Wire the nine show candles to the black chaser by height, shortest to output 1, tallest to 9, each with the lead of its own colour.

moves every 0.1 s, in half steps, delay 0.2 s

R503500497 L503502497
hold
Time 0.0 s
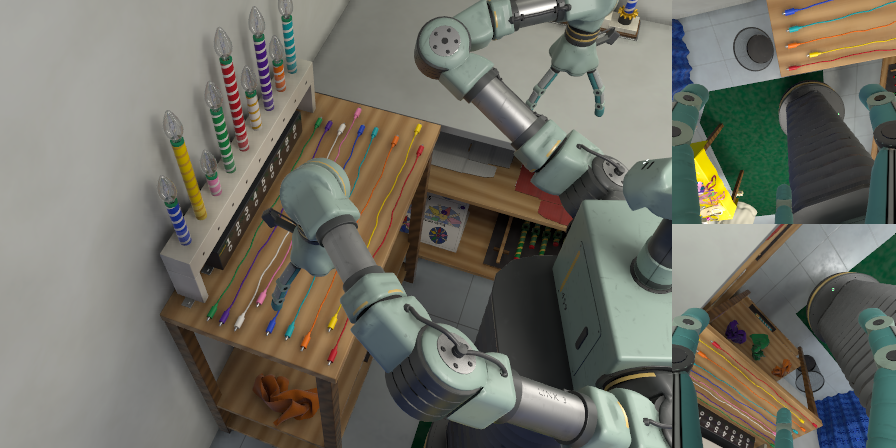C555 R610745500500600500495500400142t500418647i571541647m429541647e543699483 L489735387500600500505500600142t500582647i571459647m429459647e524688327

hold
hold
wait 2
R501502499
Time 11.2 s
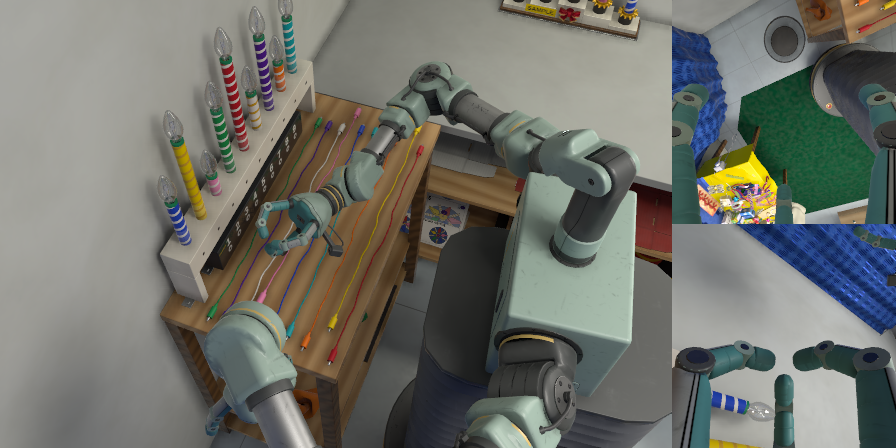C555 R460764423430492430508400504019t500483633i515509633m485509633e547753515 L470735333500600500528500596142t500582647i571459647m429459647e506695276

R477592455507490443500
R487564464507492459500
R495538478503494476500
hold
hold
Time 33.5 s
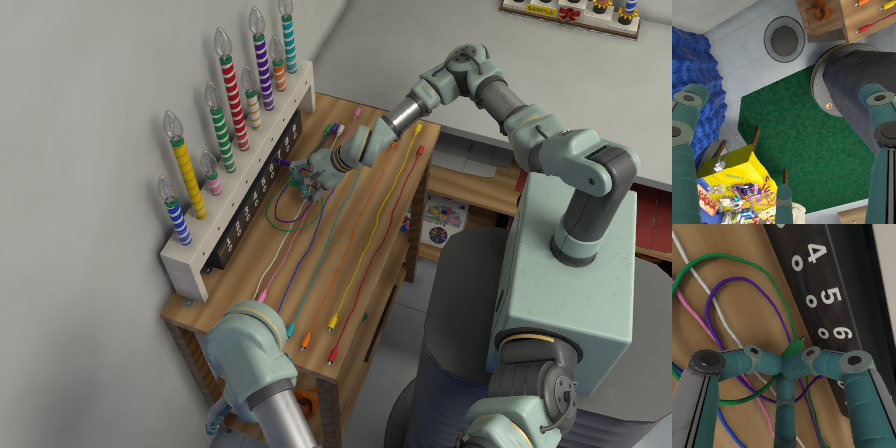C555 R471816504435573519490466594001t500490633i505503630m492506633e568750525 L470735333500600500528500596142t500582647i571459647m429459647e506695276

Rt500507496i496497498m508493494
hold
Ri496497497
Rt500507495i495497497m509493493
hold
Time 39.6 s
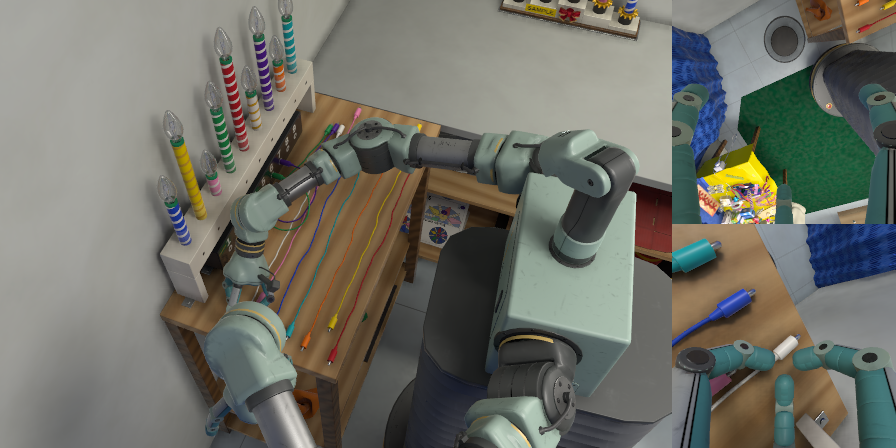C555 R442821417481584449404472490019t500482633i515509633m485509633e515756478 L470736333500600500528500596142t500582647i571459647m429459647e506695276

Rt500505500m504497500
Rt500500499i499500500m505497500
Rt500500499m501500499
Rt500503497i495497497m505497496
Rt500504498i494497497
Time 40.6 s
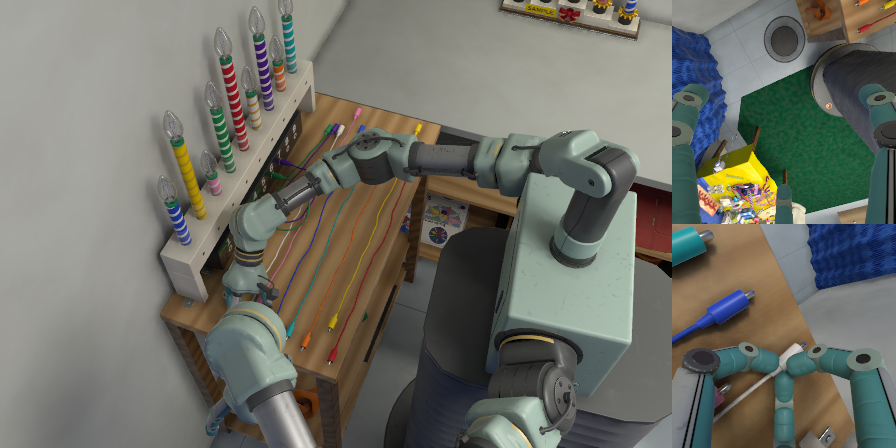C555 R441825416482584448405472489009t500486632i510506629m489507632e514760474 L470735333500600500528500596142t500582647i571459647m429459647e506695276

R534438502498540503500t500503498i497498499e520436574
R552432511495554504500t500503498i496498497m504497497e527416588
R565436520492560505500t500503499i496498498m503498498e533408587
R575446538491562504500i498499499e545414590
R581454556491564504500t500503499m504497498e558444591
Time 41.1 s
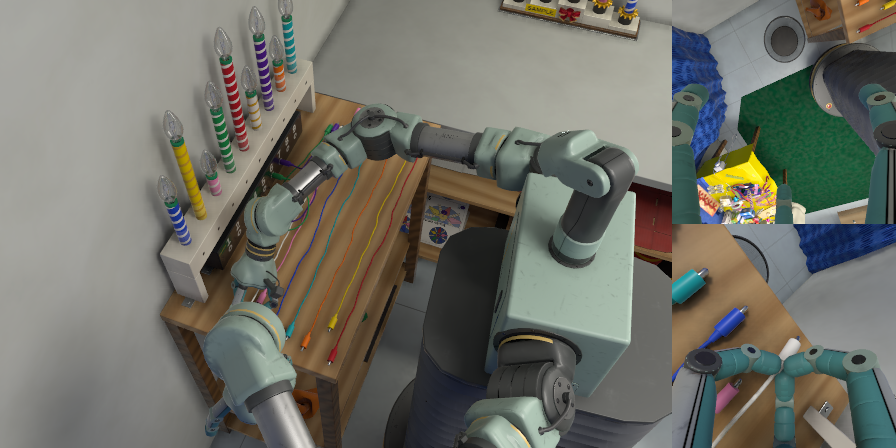C555 R445816417470583453405471509003t500489631i507504629m492506631e517752484 L470735333500600500528500596142t500582647i571459647m429459647e506695276

R583464578490568505500e572478592
R578472601491572506500i499499500e585506594
R569482624492574509500t500504498i497499499m505496496e593520589
R556494639494576510500t500503498i499499500m504497497e595528581
R539508648495578511500t500504498i498499499m505496496e588532567
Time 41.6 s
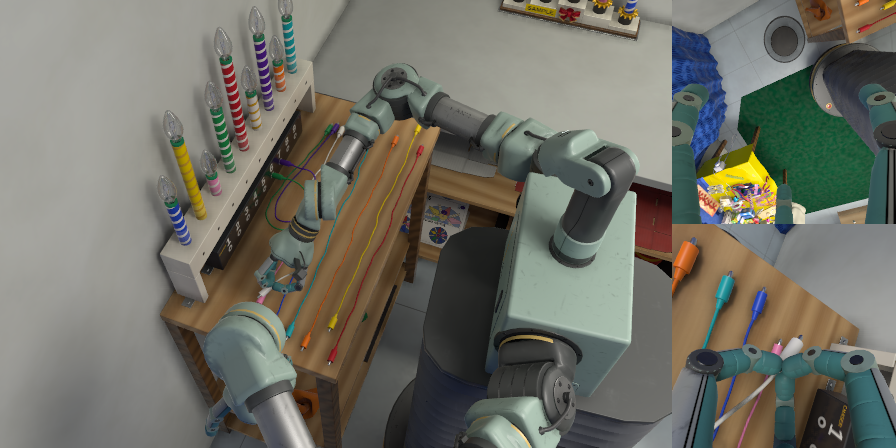C555 R459808430449580468419469550002t500489632i506503629m492506632e528742502 L470736333500600500528500596142t500582647i571459647m429459647e506695276

R521520648496578510500t500505497i497498498m506495495
R501530640498578511500i496498498m507495495
R483538629499576509500
R468540610501576510500e506558490
R455542587501574510500e485578467
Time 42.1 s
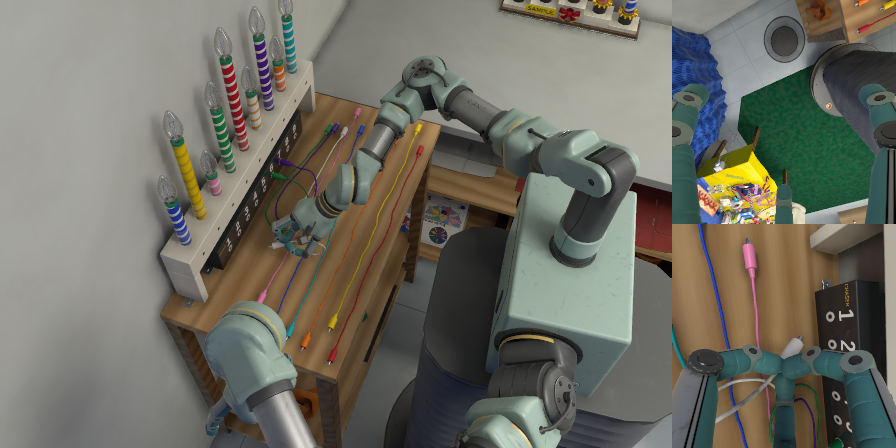C555 R464810459435576496456467584002t500490632i506503629m492506632e544748514 L470735333500600500528500596142t500582647i571459647m429459647e506695276

R451538563502564508500t500506496i495497497m508494494e477586455
R452534543501546506500t500507496i494497496m509493493e478578456
R461524528t500508495i493496495m511493492e485558464
R476516516t500507496i494497497m509494493
Rt500506496i496498498m508494494
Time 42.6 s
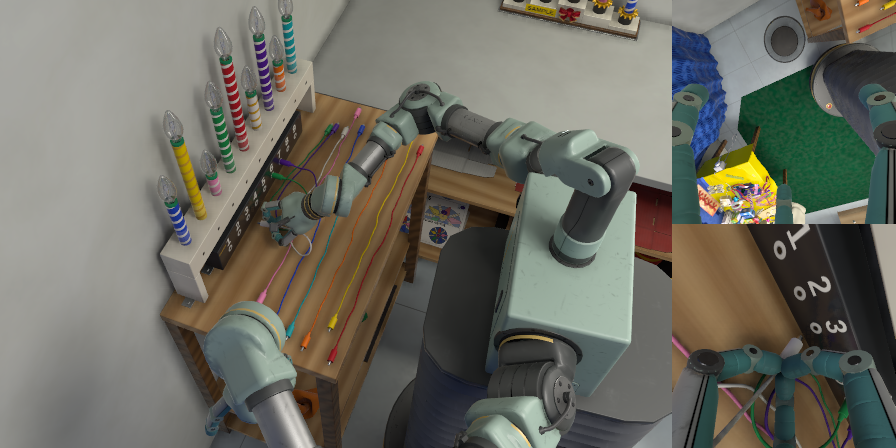C555 R455817475435572524496465594001t500490632i505503630m492506632e543762510 L470736333500600500528500596142t500582647i571459647m429459647e506695276

hold
hold
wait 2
R493500503504512509500e496526483
R486500508505522515500e493544470
R480502509505522515500e492548467
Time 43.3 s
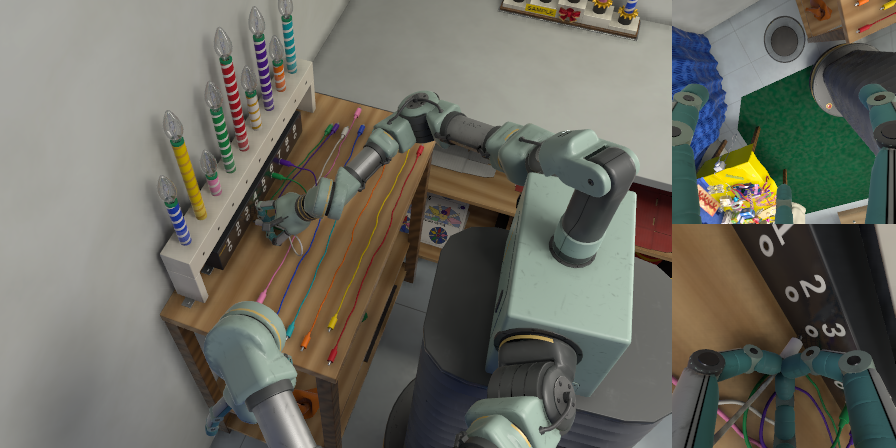C555 R453818476436572526499465594001t500490633i505503630m492506633e543766507 L470735333500600500528500596142t500582647i571459647m429459647e506695276

R479502511e493536474
R479502511e493522481
R477500514e493516484
R475498517502502501500t500507496i495497497m509494493e492510486
R472498518t500508495i494497496m510494492e491508487
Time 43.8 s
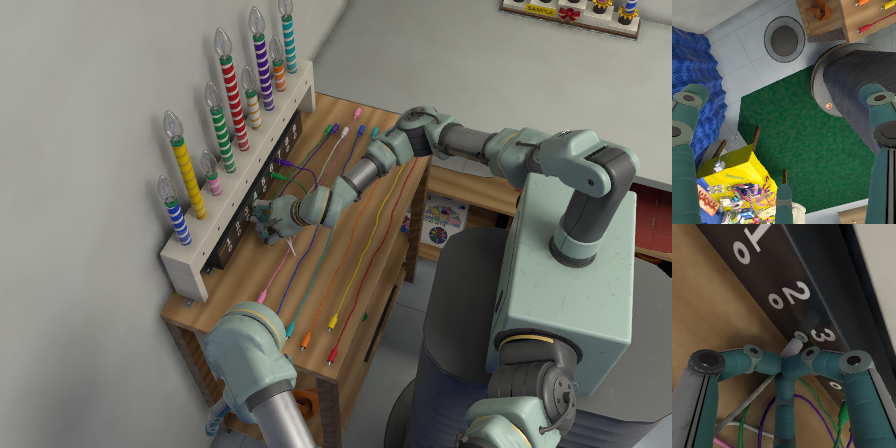C555 R449818478434567534511463592001t500490633i505503630m492506633e542773502 L470736333500600500528500596142t500582647i571459647m429459647e506695276

R477500518i494497496m512493492e492506490
Rt500509495i493496496m512493491
hold
hold
hold
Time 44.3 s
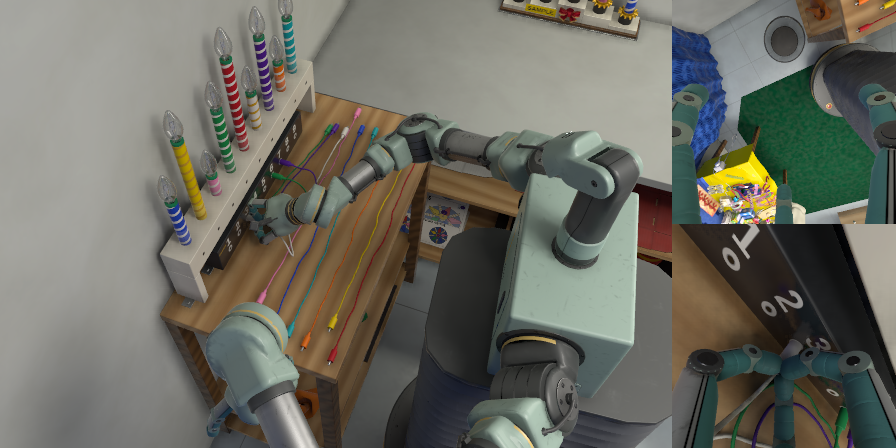C555 R447818478435567535511463592002t500490632i504503629m491506633e541775500 L470735333500600500528500596142t500582647i571459647m429459647e506695276

R496500507t500508496i495497497m511494492
R502500501500500500500t500502498i501501500m504497496e505510496
R506500499t500495500i508505503m497502499e509516494
R509496496t500493501i511506504m494503500e511520493
R521484489498494499500t500493501i512507504m493504500e517520499
R531470481498484499500i510505503e524514510
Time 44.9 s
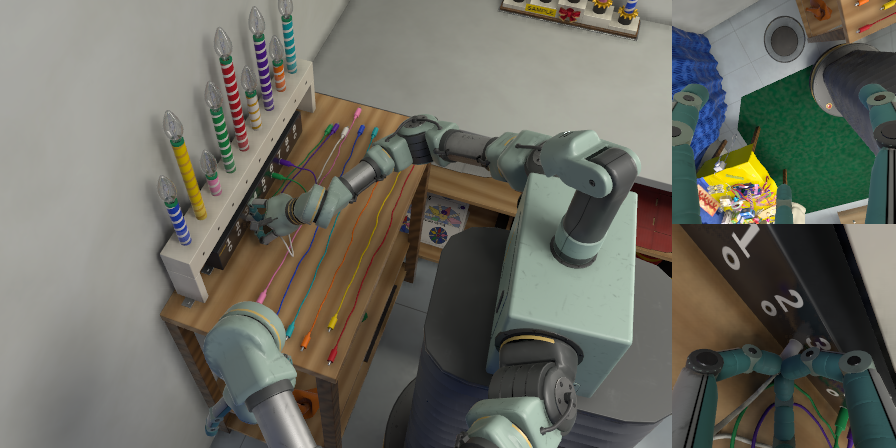C555 R447818479434567535511463592003t500489631i505503629m491506632e542777500 L469736333500600500528500596142t500582647i571459647m429459647e506695276

R539458468498464496500t500499500i503502501m498501500e534494533
R541450457498444492500
R537450445497430489500i498499499
R532452435499422487500
R524460425499418487500
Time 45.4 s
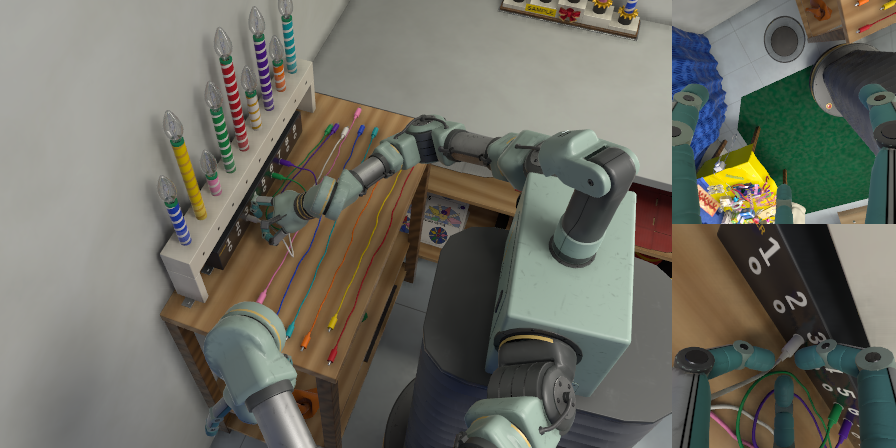C555 R452813474432569524497464593021t500482633i517510633m484509632e547778504 L470736333500600500528500596142t500582647i571459647m429459647e506695276

R515468420500418488500
R508478415502418489500
R502486414503418488500
R497496415505416489500
R493506418505416489500
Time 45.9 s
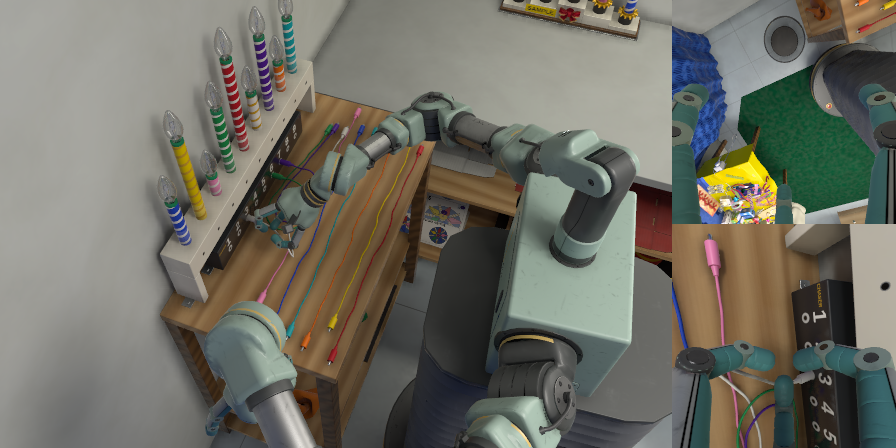C555 R456806459435575488447467578020t500482633i515509632m484509632e549768510 L470735333500600500528500596142t500582647i571459647m429459647e506695276

R489520424506416490500
R487530430508418491500
R488542440510418492500
R489550450509424494500
R491550466508438495500
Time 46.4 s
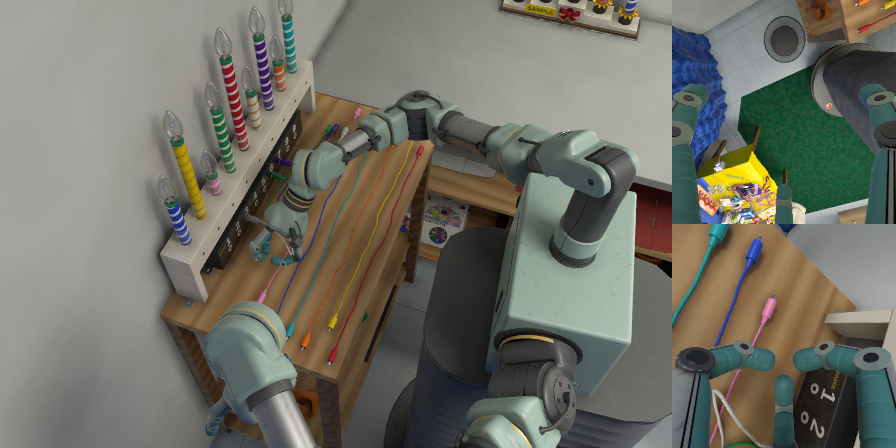C555 R455807443456580460412470537020t500482633i515509632m484509632e539764506 L470735333500600500528500596142t500582647i571459647m429459647e506695276

R495544478504456498500
R500530488503474499500
hold
R503508499
hold
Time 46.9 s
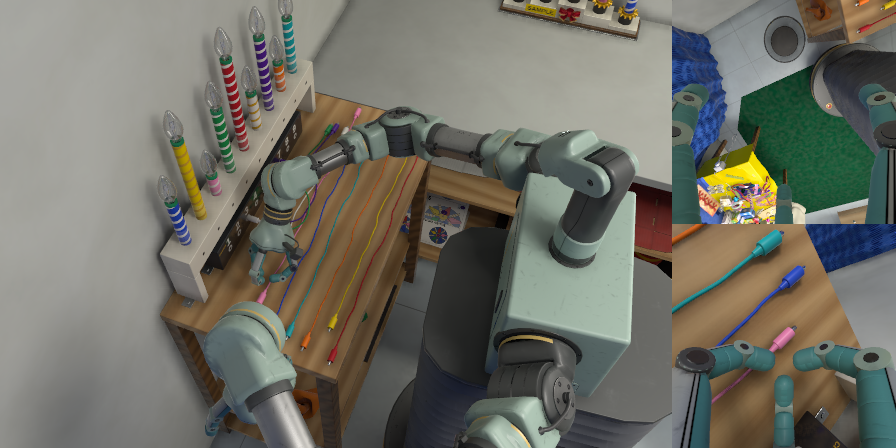C555 R454816436476583450404472499020t500482633i515509632m484509632e531766496 L470736333500600500528500596142t500582647i571459647m429459647e506695276

hold
hold
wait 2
R497518486500498500500
R492534476501496498500
R491550473501494498500
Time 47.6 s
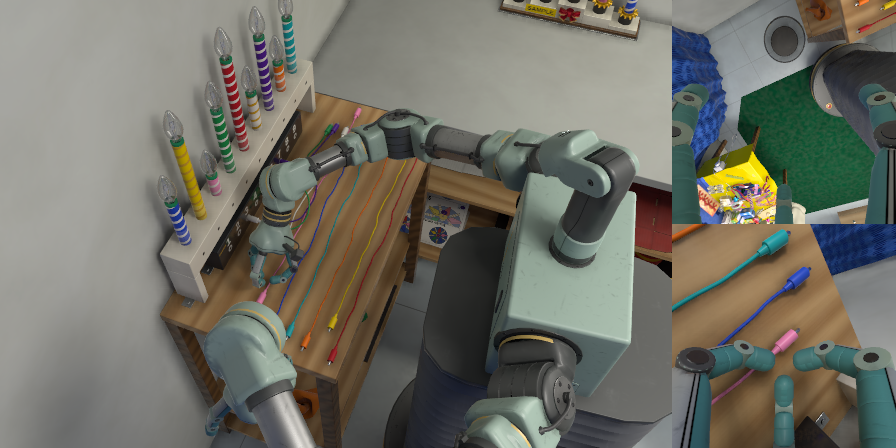C555 R454817435477584450404472497020t500482633i515509632m484509632e530766495 L470735333500600500528500596142t500582647i571459647m429459647e506695276

R492550479t500504500i497498500m503498500
R497540489t500505500i496498500m504498500
R500524496i496498500m504498500
Rt500504500i496498500m504498500
Rt500499500i501500501m504498500
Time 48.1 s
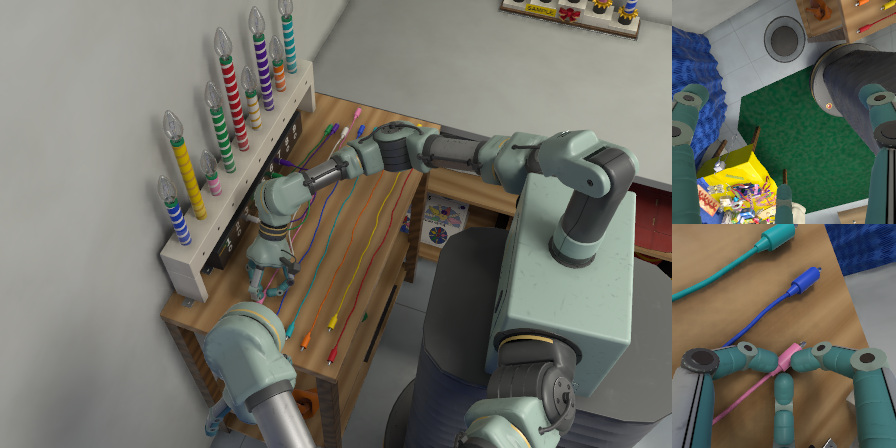C555 R452824431479584450404473495013t500486633i513508632m487508632e528770490 L470736333500600500528500596142t500582647i571459647m429459647e506695276

Rm502499500
Rt500503498i496497498m504498497
Rt500504498i495497498m504498497
Ri495497498
hold
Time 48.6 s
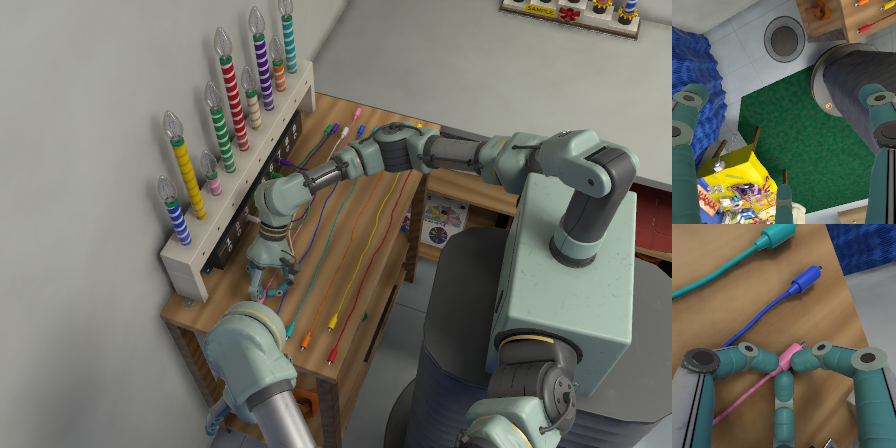C555 R452825432479584450404473495012t500486633i514508632m489506633e528771490 L470736333500600500528500596142t500582647i571459647m429459647e506695276

Rm504497497
hold
R503502499i498499501
R506490499500502500500
R511472497500512500500
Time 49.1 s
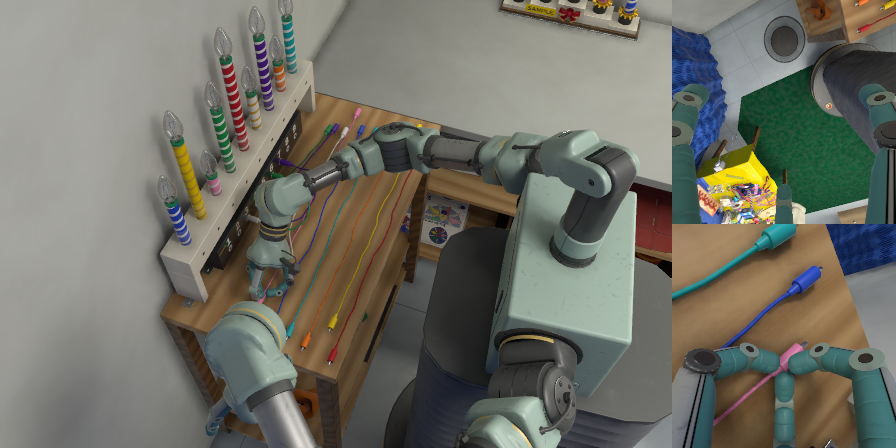C555 R452825432479584450404473495010t500487633i511507630m489507633e528771490 L470735333500600500528500596142t500582647i571459647m429459647e506695276

R520450494498528503500
R532434494495546504500t500504498i497498498m504498497
R543428496494560506500i496498498m504497497
R549432500492568505500t500504498m505496497
R551442509491572506500t500505498i496498498m506495496
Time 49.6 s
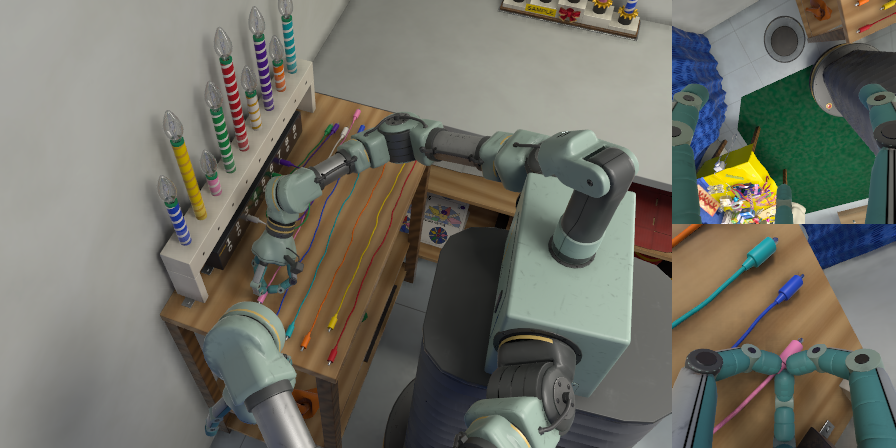C555 R454818431471583453404472510006t500489632i509505631m491506632e531768495 L470736333500600500528500596142t500582647i571459647m429459647e506695276

R546456517491572506500t500505497i496498498m506495495
R537470528493574507500t500505497m507495495
R524484537493574507500t500505497i497498499
R509496546494574510500
R491508551495574511500
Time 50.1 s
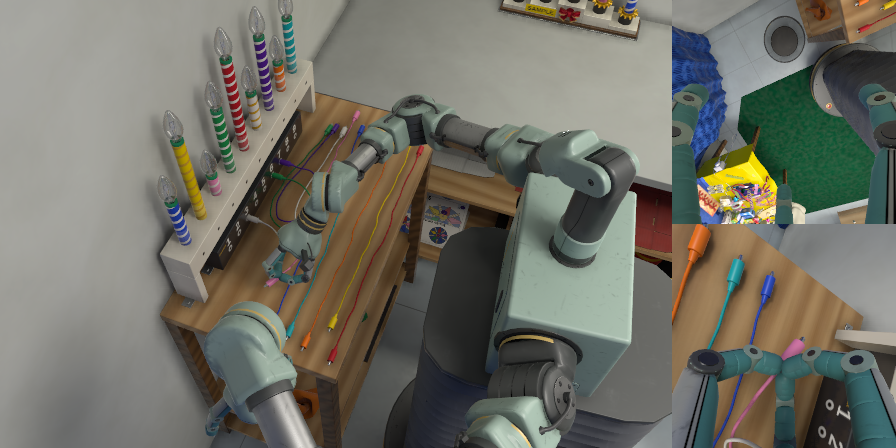C555 R462808434449580469421469553002t500490632i506503629m492506632e539765504 L470735333500600500528500596142t500582647i571459647m429459647e506695276

R476520556496576510500
R462530556498576511500
R450538556499576509500
R442540551501574510500
R437542543501572510500t500507496i496498498m508494494e470566417
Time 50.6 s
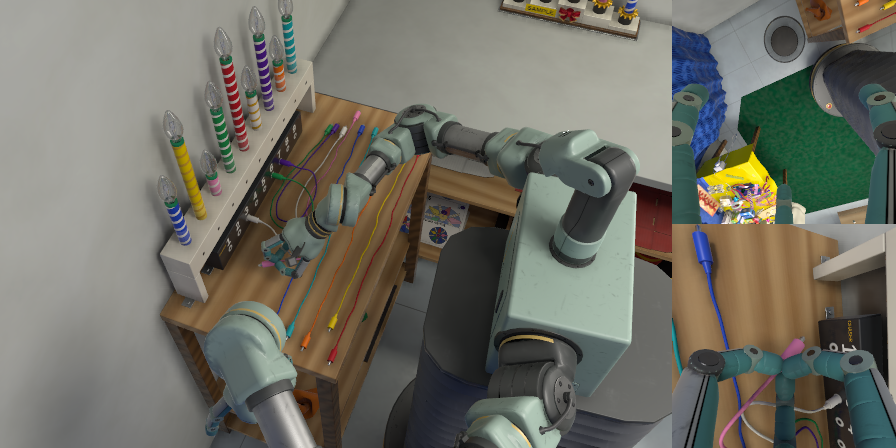C555 R458810445435576497458467584002t500490632i506503629m492506632e540771503 L470735333500600500528500596142t500582647i571459647m429459647e506695276

R440538535502560508500i495497497m509493493e475572409
R447534528501542506500t500508495i494496496m510493492e483566418
R460526522502524504500t500509494m511492491e490546441
R476516516
Rt500506496i497498498m508494494
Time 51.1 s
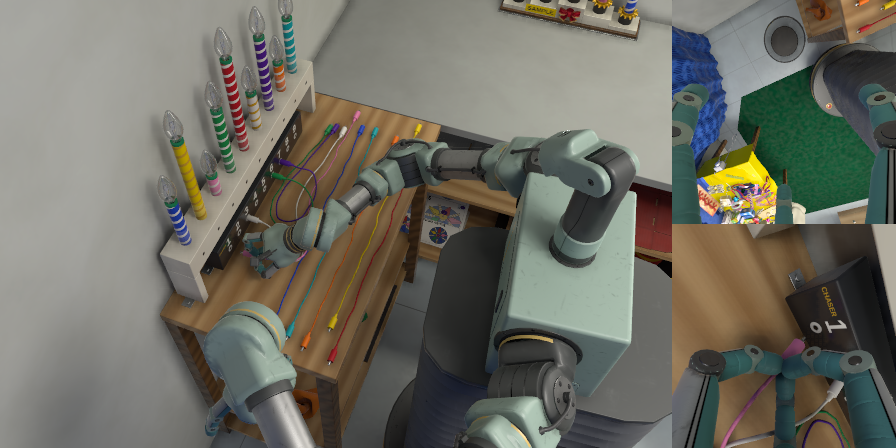C555 R447817453436573524496466594001t500491633i505503629m492506633e535782489 L470736333500600500528500596142t500582647i571459647m429459647e506695276

hold
hold
Ri496498498
hold
R497502501499506497500
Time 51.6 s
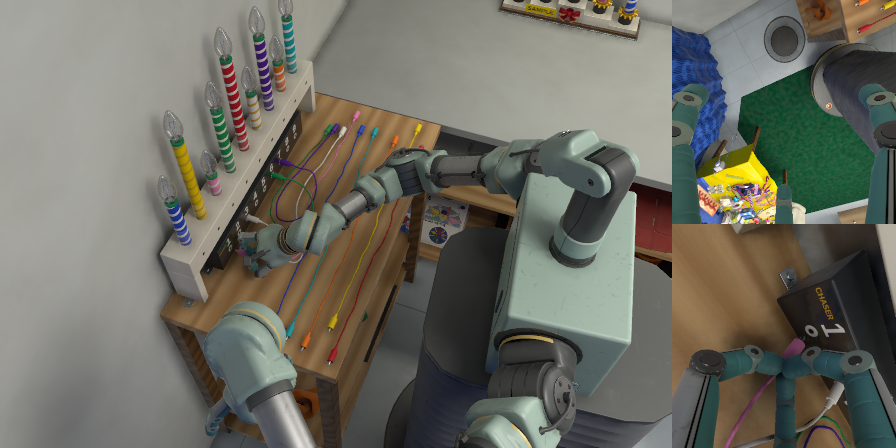C555 R444818455436572526499465594001t500491633i505503630m492506633e535786485 L470735333500600500528500596142t500582647i571459647m429459647e506695276

R488502504497518493500e480512457
R480502506496524491500e473516441
R477502509495520492500e479516444
R480502509e484508462
Re491502480
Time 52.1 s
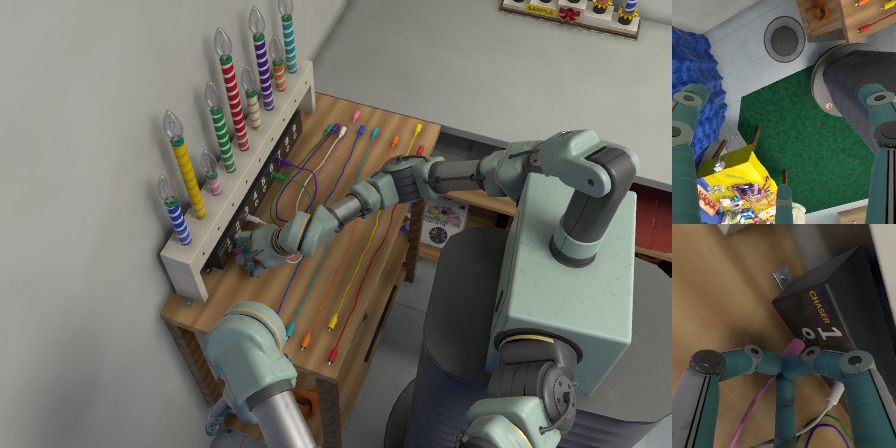C555 R442819456440574530505466594001t500491633i505503630m492506633e533787481 L470735333500600500528500596142t500582647i571459647m429459647e506695276

R495500504500502500500
Rt500507495i495497497m509493493
Rt500508495i494497496m510493492
R500502504t500509494i493496495m511492491
hold
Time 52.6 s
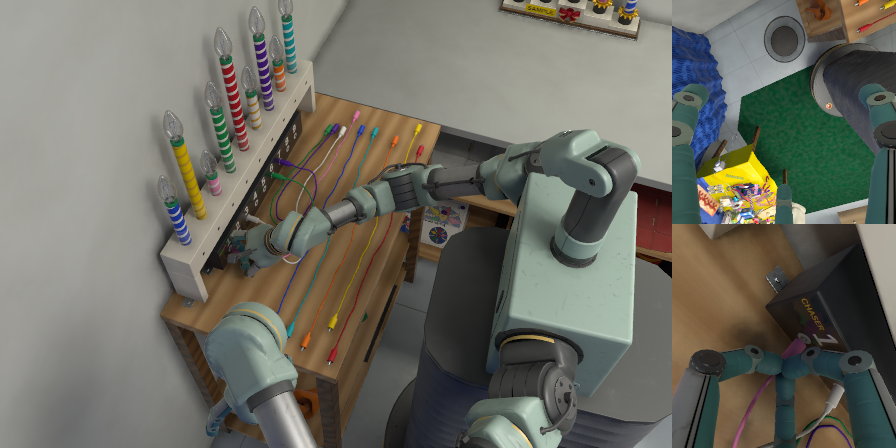C555 R440819456443576532508467594001t500491633i505503630m492506633e532788476 L470735333500600500528500596142t500582647i571459647m429459647e506695276

R496502507
R489500510
R483500515
R477500518
R476498520
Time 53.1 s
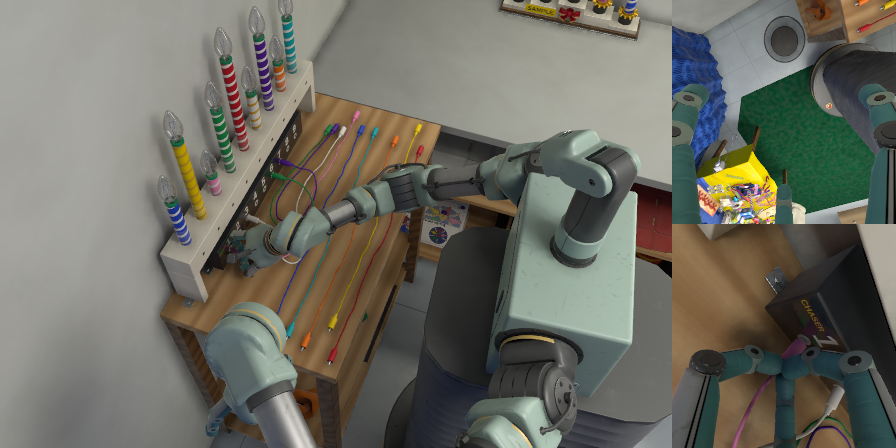C555 R440819456443576531508467594001t500491633i505503629m492506633e531788476 L470735333500600500528500596142t500582647i571459647m429459647e506695276

R479500518
hold
R485500516
hold
hold
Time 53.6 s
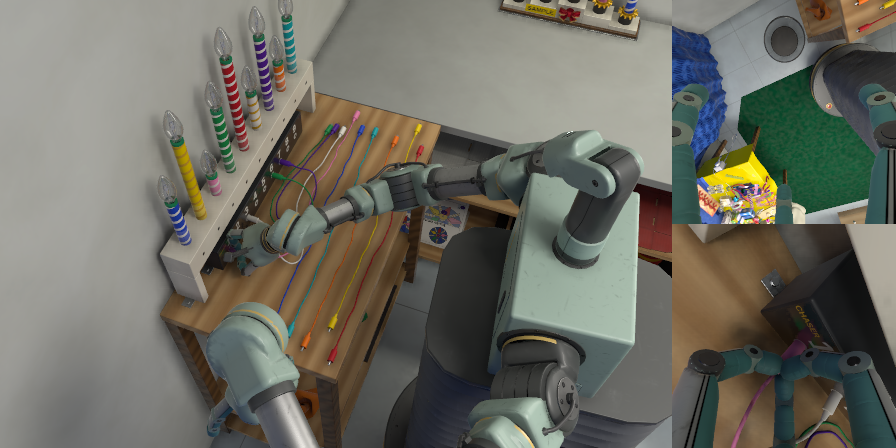C555 R438819457443576531507467594001t500490632i504503629m491506633e530787475 L470735333500600500528500596142t500582647i571459647m429459647e506695276

hold
R496500507t500508495i496497497m512493491
R503502499500502500500t500503498i502500500m506497495
R507500497t500496500i508504503m498501499
R510498495498500499500t500493501i511506504m494503500
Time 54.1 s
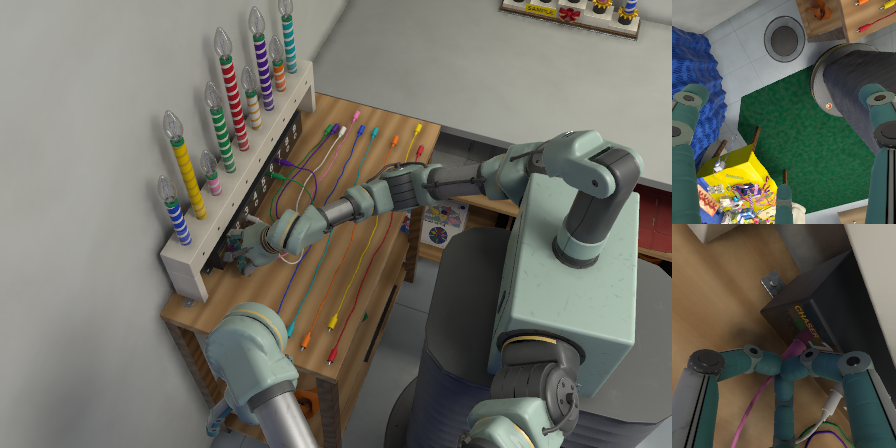C555 R438819457443576531507467594001t500490632i504503629m491506633e530787475 L470735333500600500528500596142t500582647i571459647m429459647e506695276

R522486488498492499500t500492501i511506504m493503500
R535472482498482499500i510506504e513498527
R546456472498462499500t500498500i504502501m498501500e523490550
R554450463499442497500i500500501e527480569
R556450452499426494500i499499500
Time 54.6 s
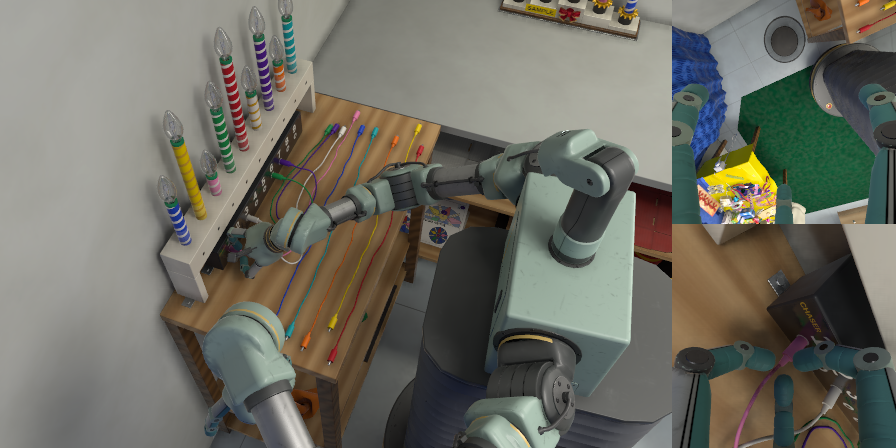C555 R441816455442576528503468595020t500482633i516509633m484509632e532788476 L469736333500600500528500596142t500582647i571459647m429459647e506695276

R555454443500416493500
R549460434500412493500
R545468429500412493500
R540478426500412493500
R535486425502414494500
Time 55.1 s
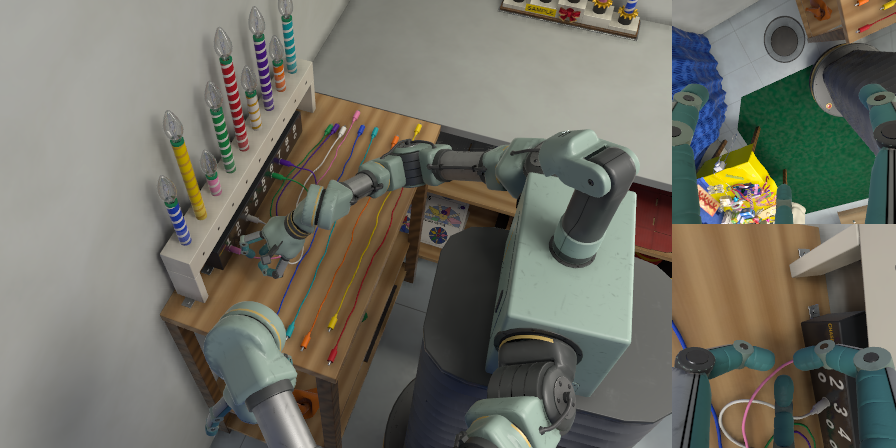C555 R451807444438579497456468584020t500482633i516509633m484509632e537784489 L470735333500600500528500596142t500582647i571459647m429459647e506695276

R530498427502412494500
R524508428502412494500
R518520433503412495500
R515530439503412495500
R509542449504414498500
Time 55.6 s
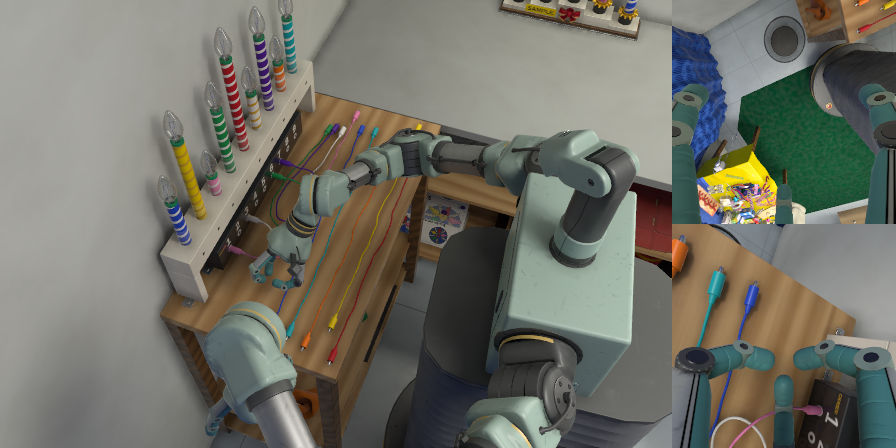C555 R457806429453582466416471545020t500482633i516509633m484509632e536779493 L470735333500600500528500596142t500582647i571459647m429459647e506695276

R505550458504420498500
R502552471503436499500
R503544481503454499500
R502530489500472500500
hold
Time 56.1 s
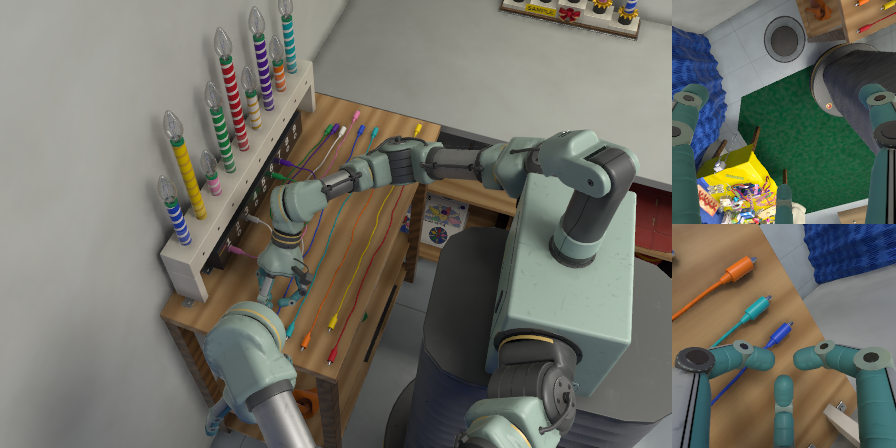C555 R459814419478583450404473497020t500482633i516509633m484509632e531778487 L470736333500600500528500596142t500582647i571459647m429459647e506695276

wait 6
R503502502
hold
hold
R497518489503504499500e498514480
R496536476503506499500e498522470
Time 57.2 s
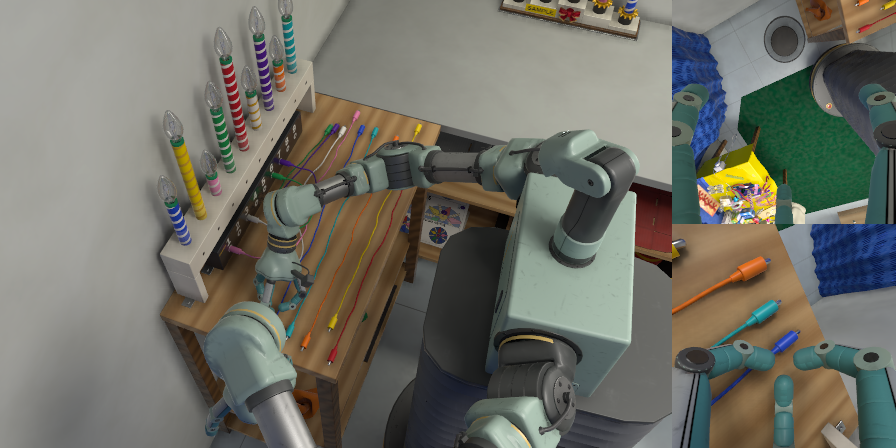C555 R459817418483583448405473488020t500482633i516509633m484509632e529779484 L470736333500600500528500596142t500582647i571459647m429459647e506695276

R495550473503508499500
R496550481t500504500i496498500m503498500
R499540490t500505500i495497500m504498500
R500524496m504498500
Rt500504500i499500500m504498500
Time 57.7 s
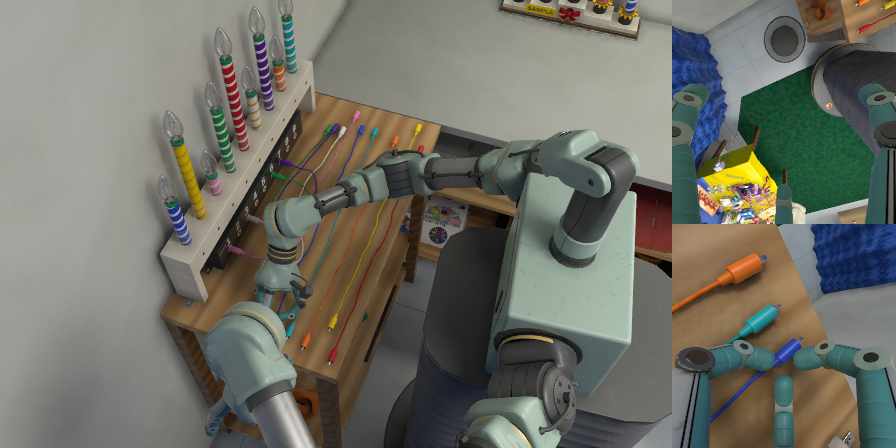C555 R458823415481584449404473491019t500483633i515509633m485509632e530783480 L470736333500600500528500596142t500582647i571459647m429459647e506695276

Rt500499500m504498500
Rm504498500
Rt500502498i498499499m502499498
Rt500504498i495497498m504498497
hold
